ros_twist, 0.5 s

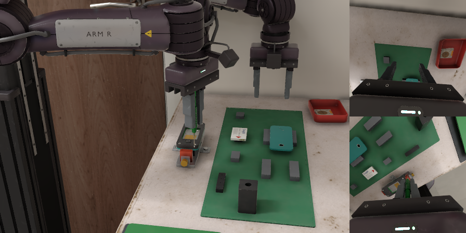R 320 -49 108, 0 0 -100, -46 -89 0, 13. L 470 215 66, 0 0 -100, 100 1 0, 62. Base. Camera 465 -847 496, -20 88 -42, 98 21 -4

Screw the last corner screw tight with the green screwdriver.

right_twist: {linear: {x: -0.055, y: 0.035, z: 0.000}, angular: {x: 0.01, y: 0.00, z: 2.08}}
right_gripper: {position: 0.000}
left_twist: {linear: {x: 0.000, y: 0.000, z: 0.000}, angular: {x: 0.00, y: 0.00, z: 0.00}}
left_gripper: {position: 0.062}
cmd_vel: {linear: {x: 0.000, y: 0.000}, angular: {z: 0.000}}
